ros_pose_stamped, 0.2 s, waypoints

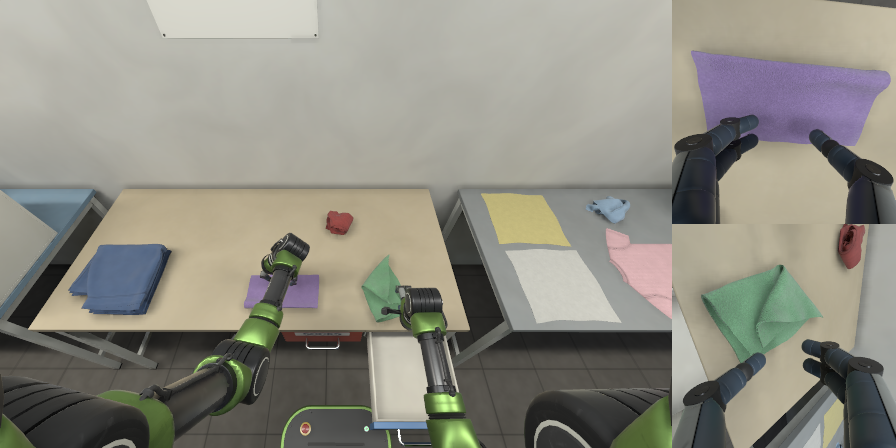R 476 -216 891, 67 0 -74, 74 0 67, 39, tips 0 -29 146, 12 27 146, -12 28 146. L 562 195 864, 6 0 -100, 0 100 0, 55, tips 0 37 146, 12 -36 146, -12 -36 146. Base. Head 0 52. Camera 108 -1 1762, 62 0 -78, 0 -100 0
right_pose: {position: {x: 0.4764, y: -0.2163, z: 0.8915}, orientation: {x: 0.660, y: 0.660, z: 0.255, w: 0.253}}
right_gripper: {position: 0.0393}
right_thumb: {thumb_x: 0.0000, thumb_y: -0.0287, thumb_z: 0.1457}
right_index: {index_x: 0.0115, index_y: 0.0275, index_z: 0.1464}
right_middle: {middle_x: -0.0115, middle_y: 0.0279, middle_z: 0.1464}
left_pose: {position: {x: 0.5619, y: 0.1952, z: 0.8637}, orientation: {x: 0.002, y: 1.000, z: 0.000, w: 0.028}}
left_gripper: {position: 0.0550}
left_thumb: {thumb_x: 0.0000, thumb_y: 0.0366, thumb_z: 0.1457}
left_index: {index_x: 0.0115, index_y: -0.0356, index_z: 0.1464}
left_middle: {middle_x: -0.0115, middle_y: -0.0355, middle_z: 0.1464}
base: {forward: 0.0000, left: 0.0000, turn_left: 0.000}
head: {pan: 0.001, tilt: 0.900}

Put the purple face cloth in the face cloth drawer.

right_pose: {position: {x: 0.4760, y: -0.2152, z: 0.8914}, orientation: {x: 0.660, y: 0.660, z: 0.255, w: 0.253}}
right_gripper: {position: 0.0397}
right_thumb: {thumb_x: 0.0000, thumb_y: -0.0280, thumb_z: 0.1450}
right_index: {index_x: 0.0115, index_y: 0.0269, index_z: 0.1461}
right_middle: {middle_x: -0.0115, middle_y: 0.0276, middle_z: 0.1463}
left_pose: {position: {x: 0.5489, y: 0.1789, z: 0.8642}, orientation: {x: 0.002, y: 1.000, z: -0.001, w: 0.028}}
left_gripper: {position: 0.0552}
left_thumb: {thumb_x: 0.0000, thumb_y: 0.0368, thumb_z: 0.1457}
left_index: {index_x: 0.0115, index_y: -0.0356, index_z: 0.1465}
base: {forward: 0.0091, left: 0.0137, turn_left: 0.000}
head: {pan: 0.004, tilt: 0.901}
